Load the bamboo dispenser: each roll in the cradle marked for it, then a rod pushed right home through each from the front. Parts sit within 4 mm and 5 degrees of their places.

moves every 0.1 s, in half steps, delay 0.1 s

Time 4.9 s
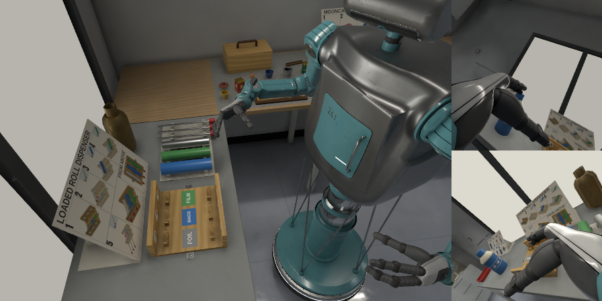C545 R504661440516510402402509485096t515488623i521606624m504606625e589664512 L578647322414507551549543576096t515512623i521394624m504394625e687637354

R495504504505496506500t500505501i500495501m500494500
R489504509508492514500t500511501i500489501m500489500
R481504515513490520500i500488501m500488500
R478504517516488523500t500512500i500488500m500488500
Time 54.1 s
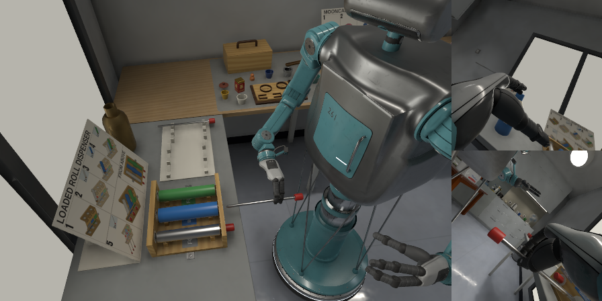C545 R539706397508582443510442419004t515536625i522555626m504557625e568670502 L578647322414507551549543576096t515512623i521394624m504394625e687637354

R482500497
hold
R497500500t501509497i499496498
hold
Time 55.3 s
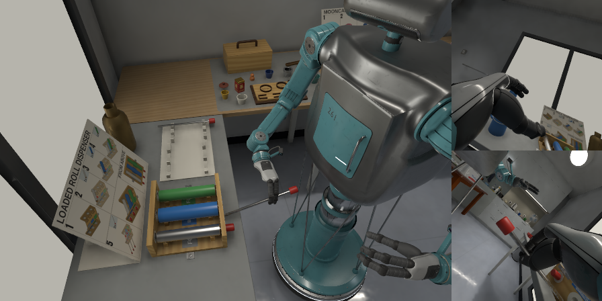C545 R536706397508582443510442419000t515543623i521553625m504553624e567670501 L576651329421512560556553564071t515496624i521411625m504410625e684640349

Rt501507498 L483524547477524506500t500487500i500512500m500512500
Ri499494498 L485524545475524504500t500497500i500502500m500501500
L485522545475524504500t501486498i500509499m500505499
Rt502508497 L484522544475524504500t500499500i500504500m500504500e477518467
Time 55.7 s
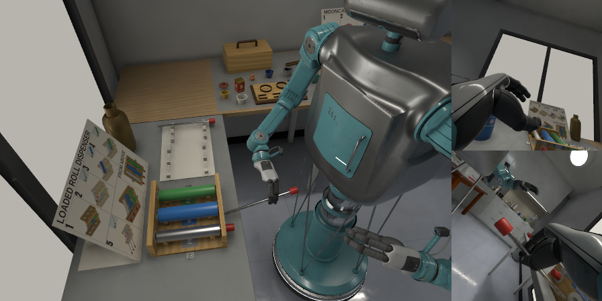C545 R536706397508582443510442419000t515543623i521552625m504552624e567670501 L573656339432520570563565543049t515485624i521421626m504420625e681643342

L482522545477524506500t500497500i500504500m500505500
Rm500498499 L483522547477526506500t500498500i500502500m500501500
L483524547474526506500t501484497i500510498m500504499
L485524545474524506500t500498500i500502500m500501500
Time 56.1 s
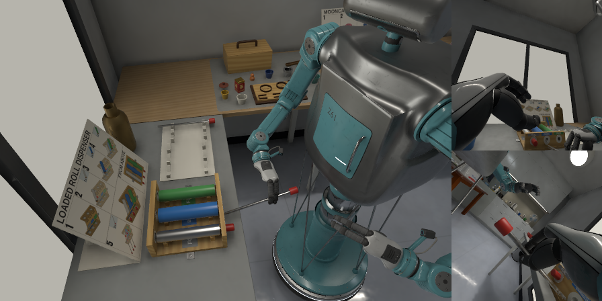C545 R536706397508582443510442419000t515543623i521553625m504552624e567670501 L570661349444530577566573519039t516479624i521427625m504424625e675647334

Ri499493497 L483522547475524504500t499504501i500497501
L482522548475524504500
L483522547477524506500i500496500
Ri500494498 L483522547477524506500
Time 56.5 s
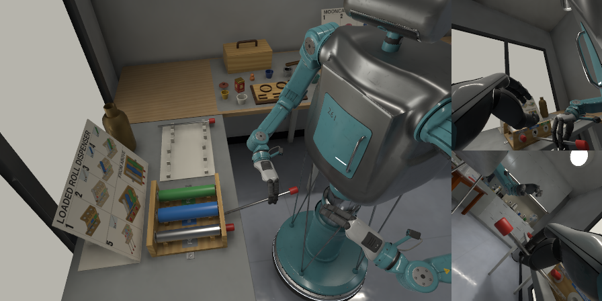C545 R536706397508582443510442419000t515543623i520552625m504552624e567670501 L567667359456543579564577494038t515479624i521426626m504426625e668649326

L485522548475524504500e458512467
L485520548475524504500
L485520548475524504500
L483522547477524506500
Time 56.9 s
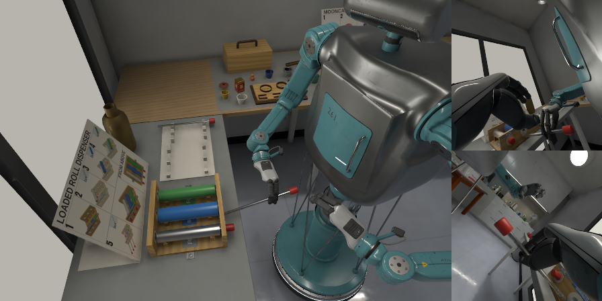C545 R536706397508582443510442419000t515543623i521552625m504552624e567670501 L564672369468555577558576470040t515480625i521425625m504426625e659652319

L483522547477524506500
L483522549477524506500
L485520548474524506500
L486520544474524506500
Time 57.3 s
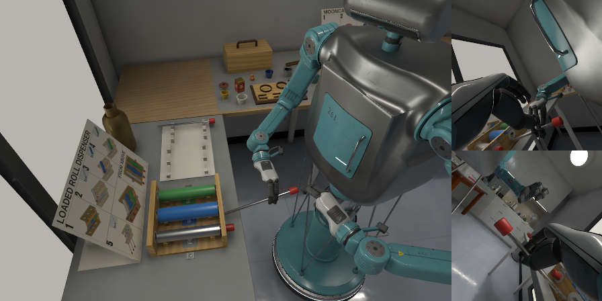C545 R536706397508582443510442419000t515543623i521552625m504552624e567670501 L561677379479567571548571448040t515480625i521425625m504426625e646655314

L489514534477522506500
L491512527481520505500
L493514526485516504500
L491522530491510502500
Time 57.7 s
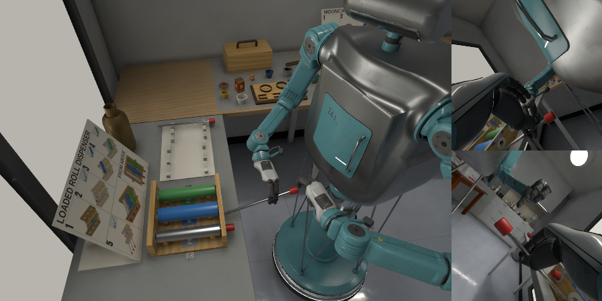C545 R536706397508582443510442419000t515543623i521552625m504552624e567670501 L559681386486577562536563431040t515480625i521425625m504426625e636657312

L490530536
L491534537
L493534533e495524532
L494528525
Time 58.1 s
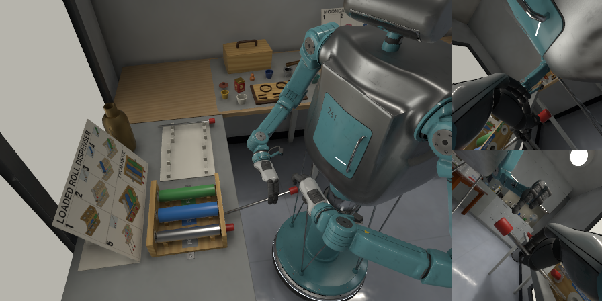C545 R536706397508582443510442419000t515543623i521552625m504552624e567670501 L557687393488578561533561428040t515480625i521425625m504426625e632662317

L498516514
hold
L500502500
hold
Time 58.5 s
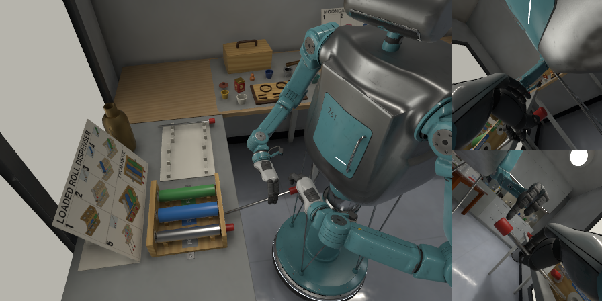C545 R536706397508582443510442419000t515543623i521552625m504552624e567670501 L556690396488578561533561428040t515480625i521425625m504426625e632664319

L500500500
L498504501499502498500
L497512505500508497500
L495520509502512496500
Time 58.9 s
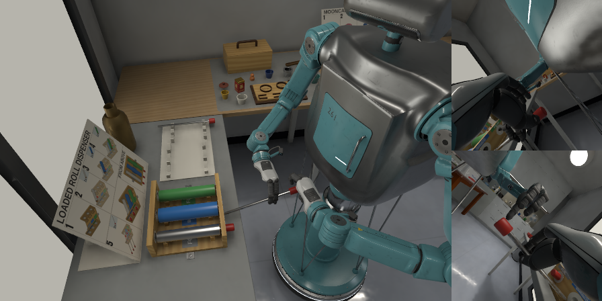C545 R536706397508582443510442419000t515543623i521552625m504552624e567670501 L556691396489579561533561427040t515480625i521425625m504426625e630664320

L493522511502512496500
L494522512500508497500
L497522515
L498522517t500494500i500504500m500505500
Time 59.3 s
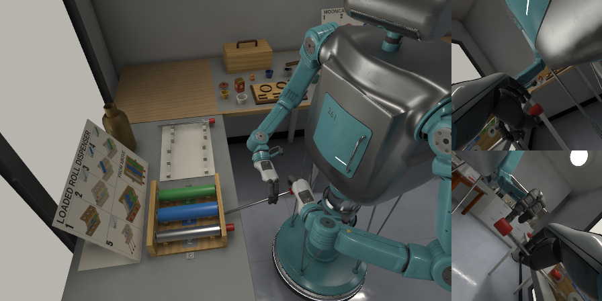C545 R536706397508582443510442419000t515543623i521552625m504552624e567670501 L555696399495578562529561426040t515480625i521425625m504426625e626666323

L498520517
L500516513t500494500i500504500
Lt500495500i500504500m500505500
Lt500495500i500504500m500505500
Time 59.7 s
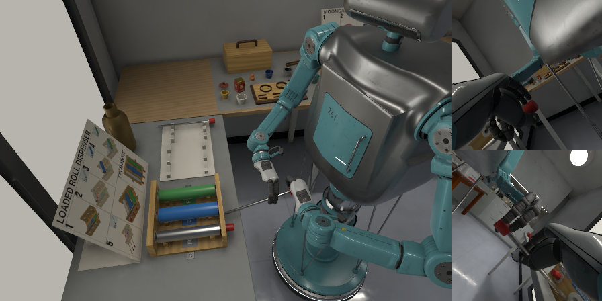C545 R536706397508582443510442419000t515543623i521552625m504552624e567670501 L555699402495578562529561426029t515474625i521429625m504430625e625668325

Li500504500m500505500
Lt500495500i500504500m500505500
Lt500501500i500504500m499500500
Lt500501500i500504500
Lt500498499i500499500m500501499
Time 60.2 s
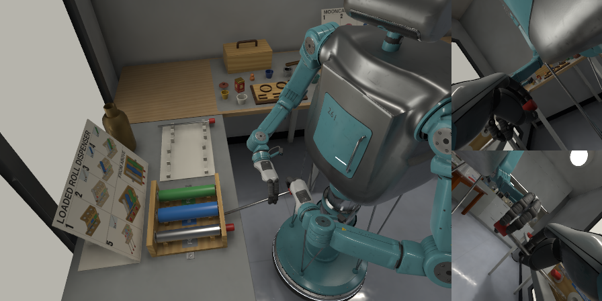C545 R536706397508582443510442419000t515543623i521552625m504552624e567670501 L555699402495578562529561426022t515472625i521435625m504435626e625668325

Lt501490498i500502499m501504499
Lt501484496i500506498m501506499
Lt502482495i499510497m500507498
Lt501484495
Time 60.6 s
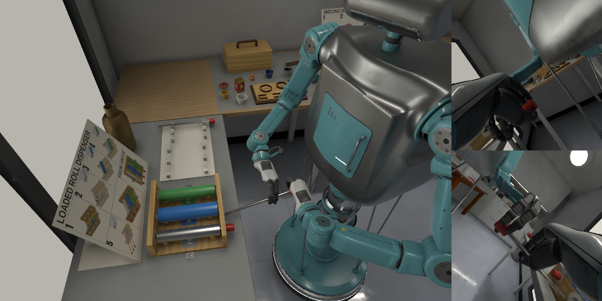C545 R536706397508582443510442419000t515543623i521552625m504552624e567670501 L555699401495578562529561426019t515469624i521435625m504435626e625668325

hold
R501500502 L503500500500502500500
R510500503500502503500 L510504500500504503500
R517502502499504508500 L519508498498504507500
R517504499499506511500 L519514495499506511500
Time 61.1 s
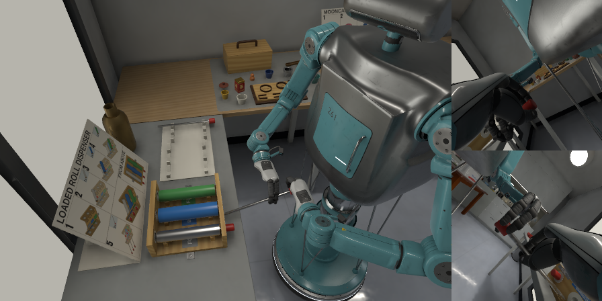C545 R537706397506582443510442419000t515543623i521552625m504552624e569670502 L556700401495578562527561425018t515468624i520435625m503435626e626667324

R512508496498508514500 L513518490498506514500
R505510493498508514500 L507520489498508514500
R503510495498508514500 L504520489498508514500
R503508498500506513500 L501518492499506511500
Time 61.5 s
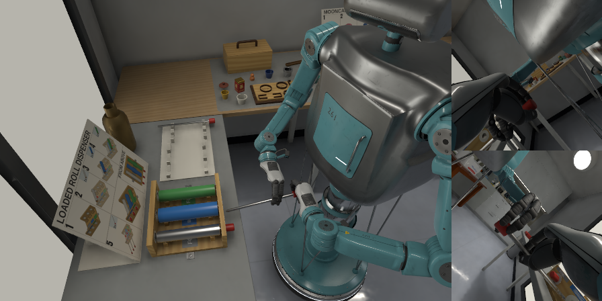C545 R539708396495581442512442419000t515543623i521552625m504552624e574670502 L559703400490578561517562423018t515468624i520435625m503435626e628667325

R502506499500504510500i499493497 L502514493499506508500
R502504499499502506500
hold
R500500500
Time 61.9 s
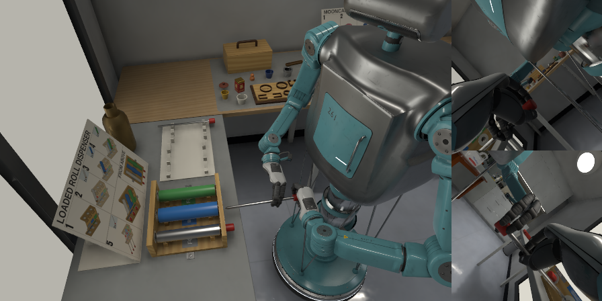C545 R539709395489580441513443419000t515543623i521552625m504552624e575670502 L559706398488578561511562423018t515468624i520435625m503435626e628668325

hold
hold
R497498502500504500500 L497500500500502503500
R494498502500506500500 L493500498500504503500
R490500500 L489500499500504500500
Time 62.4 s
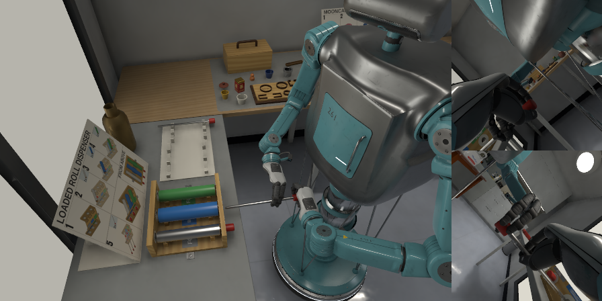C545 R538709396487580442511443419000t515543623i521552625m504552624e576670502 L558706398488578561509562422018t515468624i520435625m503435626e627668325

R486500498498502501500 L486502498
R484500500 L483502498
R484500500 L483500498
R490500500
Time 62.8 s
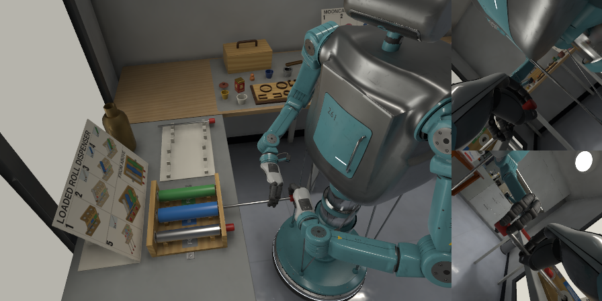C545 R535709395486580441511442419000t515543623i521552625m504552624e575671501 L555706398489578562509562422018t515468624i520435625m503435626e623668325

Lt501486496m501508497
hold
hold
R484498500t502511496i500492497m501498499 L483498498
R468498498t502512496i499491497m501497499 L466498499
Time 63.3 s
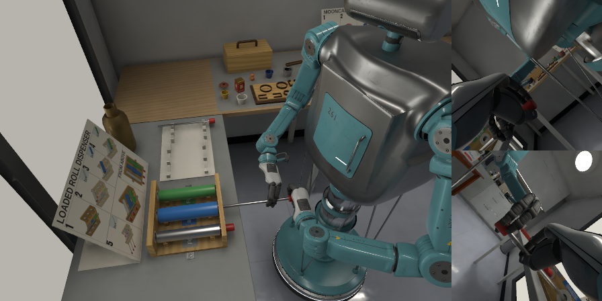C545 R535709395486580441511442419000t515543623i521552625m504552624e574671501 L555706398489578561509562422018t515469624i520436625m504435625e622668326

R456498496502498499500 L455498498
R453498496t502512495i499491496 L453498496500498500500
R445498495i500490496 L447498494
R437498494t502513495 L437500494
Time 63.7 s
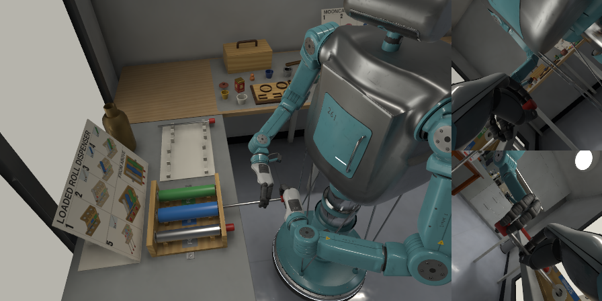C545 R525708395487580442511443419000t514544623i521552625m505551624e566671498 L545705397489578562509563422018t515469624i520436625m504436625e614669328

R428498493 L428500493
R427500492 L427500492
R427498492 L427500492
R431498494 L430500492
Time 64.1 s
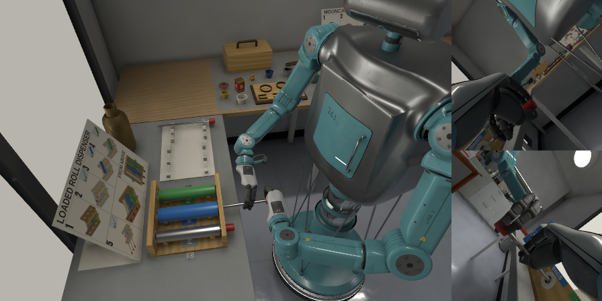C545 R511708393488580442511443419000t515544623i522552625m505551624e556671491 L531706396489578562509563423018t515469624i520436625m504436625e599667331

R442498495 L441500493
R458500495t501509497i498493497 L458500495t501489497i500507498m500506498
R479498499t500503499i499498499m500499500 L478498497t500496499i500502499m500502499
R493498501501500502500t500499500i500501500m500501500 Lt500501500i500499500m500499500
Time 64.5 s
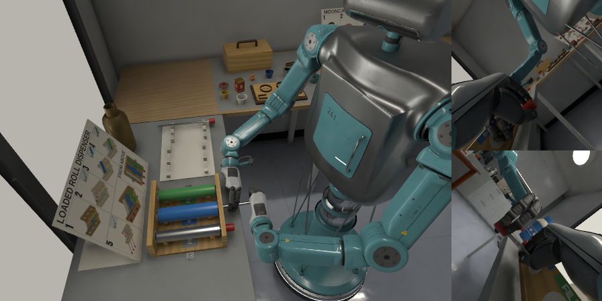C545 R500708391488580442511443419000t515544623i521552625m505551624e550670487 L520706394489578562509563423019t515469624i521436625m504436625e590665334

Rt500499500i501501500m500502500 L500500500t500501500i500499500m500498500
Rt500498500i501502500m500502500 Lt500502500i500498500m500498500
Rt500498500i500502500m500503500 Lt500502500i500498500m500498500
Rt500494500i500506500m500506500 L500498497t500507500i500494500m500495500
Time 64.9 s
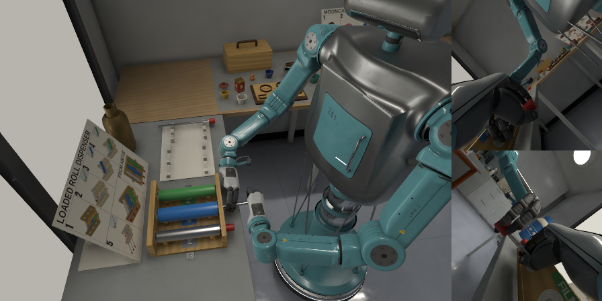C545 R499708391487580442511443419000t514541624i522554625m505553625e550670487 L519705394489578561509562422023t515471625i521433625m504433625e590665334

Rt501487500i500511500m500511500 L506480485t500508500i500493500m500493500
Rt501481500i500515500m500516500 L510462471i500495500e518498475
Rt500486500i499512500 L516446456m500497500e527496463
L524440447
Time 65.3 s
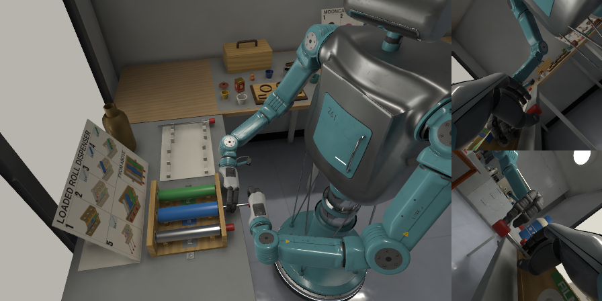C545 R499708391487580442512443419024t515527624i522566625m505566625e550670487 L521700390489578561509562422037t515479625i521427625m504427625e594664329

Ri499503500 L541444439
R503500500 L555452438
R521498504 L565460438
R539496507500502500500 L570464437
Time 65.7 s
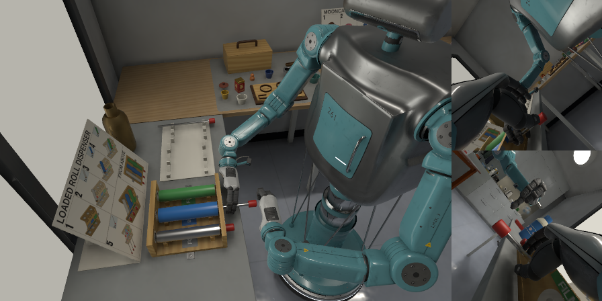C545 R500708392487580442511443419034t515523624i521571625m505571625e551670488 L530689378488578561509562422038t515479625i521427625m504427625e606661317

R550496509 L571464435
R555494508 L571464435
R555494508500502500500 L571466435
R555496508t500502500i500498500m500498500 L571466438e571462464
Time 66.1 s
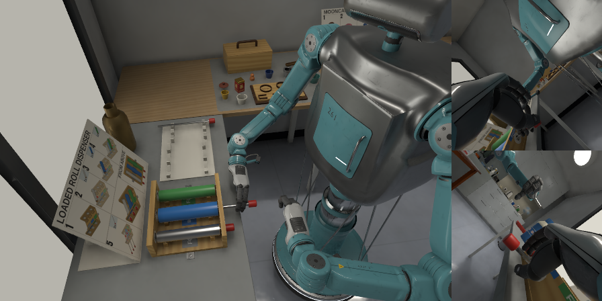C545 R511707393486580442511443418034t515522624i521571625m505571625e559671494 L545681364488578561510562422038t515479625i521427625m504427625e621655307

R550496509t500504500i500496500m500496500 L569466440e569458468
R542496508i500496500 L565466440e563454470
R524498504i500496500m500496500 L553474450
Rt500503500i500496500m500496500 L537482466
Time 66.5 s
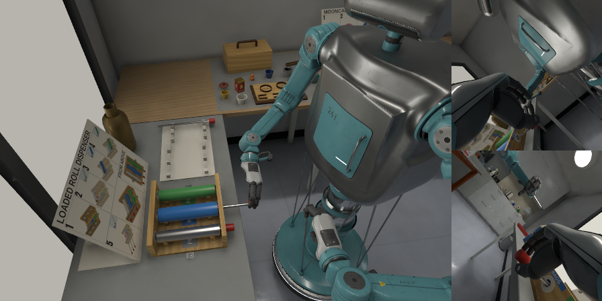C545 R520706395486580442510443418027t515526624i521568625m505568625e564671498 L559674352488578561509562422038t515479625i521427625m504427625e635646301

R502500499i500496500 L518490483
Ri500496500m500496500 L506496495
R500500500t500500501i500495500m500496500
R500500500500502500500t500499500i500499500m500501500
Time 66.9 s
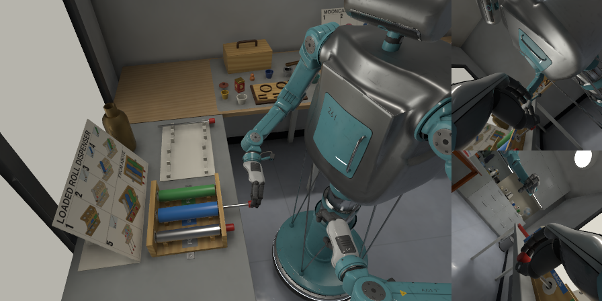C545 R521706395486580442510443418022t515527624i521564625m505564625e565671498 L563672349489578561509562422038t515479625i521427625m504427625e637643300

Rt501506499i500497499m500500499
R500500500500500500500t502513497i500495498m500499499
Rt502516496i500491497m500496499
Rt501514496
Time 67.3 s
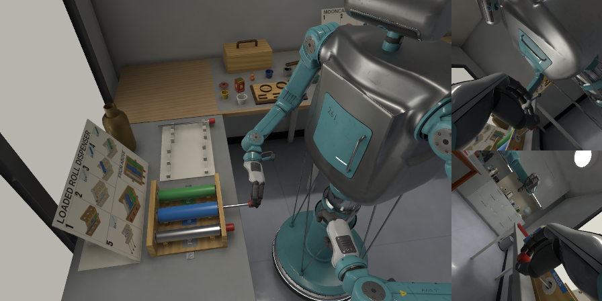C545 R521706395486580442510443418020t515529624i521563625m505564625e565671498 L563672349489578561509562422038t515479625i521427625m504427625e637643300

R494498499t501514496i499489496m500494498
R485496497
R469494497i499489497
R455496495
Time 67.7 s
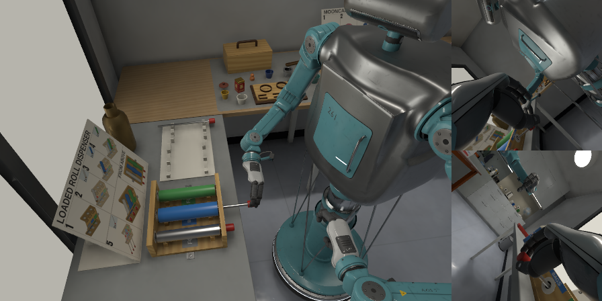C545 R518706395486580442510443418019t515529624i521562625m504563625e563671497 L563672349489578561509562422038t515479625i521427625m504427625e637643300

R444498494
R438500493
R445500495
R459500497
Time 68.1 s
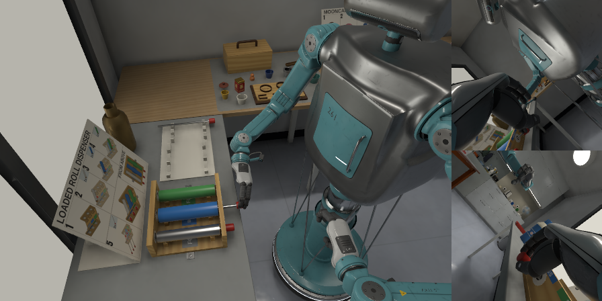C545 R507705393486580442510443418019t515529624i521562625m504563625e555670492 L563672349489578561509562422038t515479625i521427625m504427625e637643300

R469500497
R473500498
R476500499
R478500497
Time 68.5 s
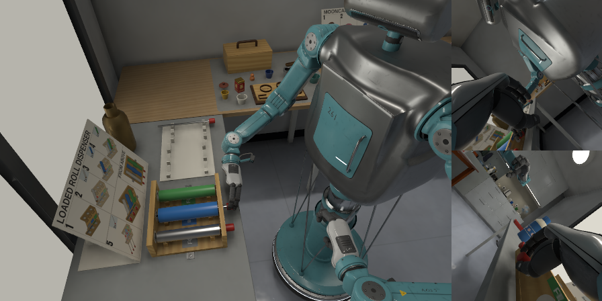C545 R500705393486580442510443418019t515529624i521562625m504563625e551670489 L563672349489578561509562422038t515479625i521427625m504427625e637643300

R483500498t500507498i500495498m500498499
R490502500t500499500i500499500m500499500
Ri500501500m500501500
Rt499498500i500501500m500502500
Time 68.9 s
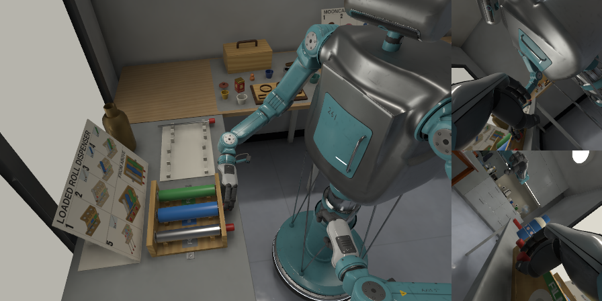C545 R498705392486580442510443418021t516528624i521564626m504564625e550670488 L563672349489578561509562422038t515479625i521427625m504427625e637643300

Rt500498500i500502500m500502500
Rt500497500i500502500m500503500
R500500500t500497500i500506499m500505500
Rt500497500m500506500
